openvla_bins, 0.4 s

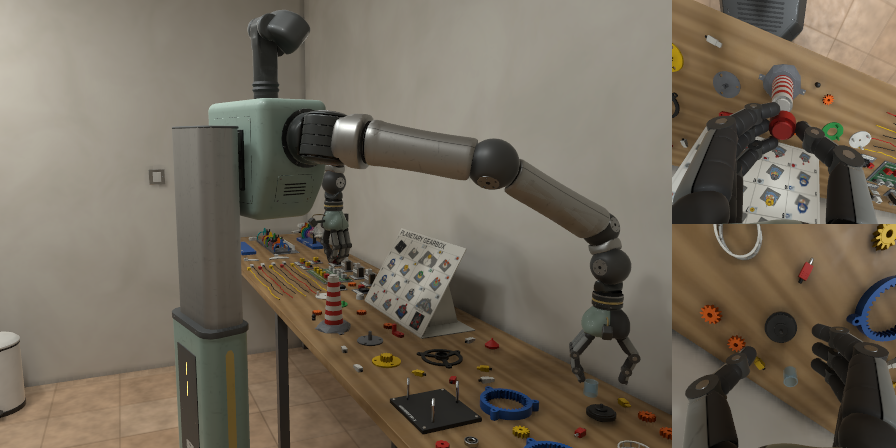R 562 317 1184, -1 99 15, -94 -6 33, 65, tips 0 -42 145, 23 40 146, 0 41 146, -23 40 146. L -7 101 1755, 0 99 15, -59 -12 80, 27, tips 0 21 145, 23 -14 145, 0 -23 147, -23 -13 145. Base. Camera 602, -1 -99 -15

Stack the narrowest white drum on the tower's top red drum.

128 131 129 128 128 128 134 128 127 128 128 130 128 128 129 128 128 129 128 127 132 128 128 128 128 23 128 128 128 128 128 128 128 128 128 128 128 128 128 128 128
